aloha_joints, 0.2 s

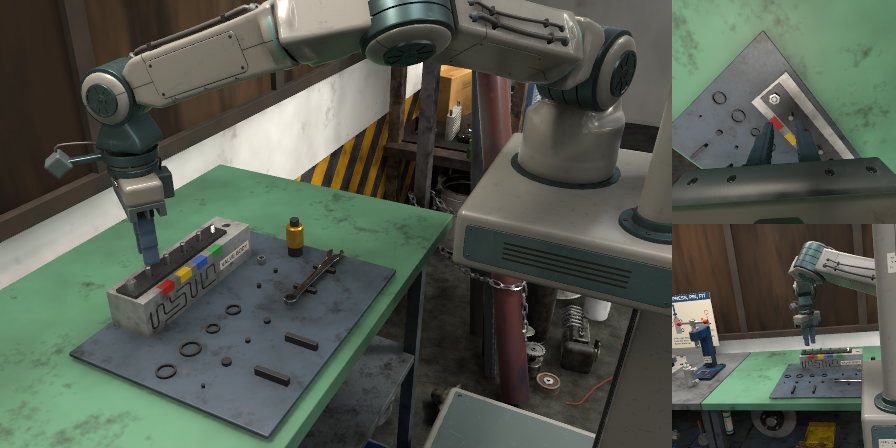R joints -69 69 -57 69 58 70 137, 542 445 126, -1 0 -100, 82 -57 0, 25. Torso joints 591. Base. Camera -16 968 556, 40 -79 -47, -89 -45 0
[-1.196, 1.210, -0.994, 1.197, 1.004, 1.221, 2.384, 0.23, 0.591, 0.000, 0.000, 0.000]

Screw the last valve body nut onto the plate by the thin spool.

[-1.193, 1.116, -0.926, 1.330, 0.922, 1.141, 1.884, 0.23, 0.591, 0.000, 0.000, 0.000]
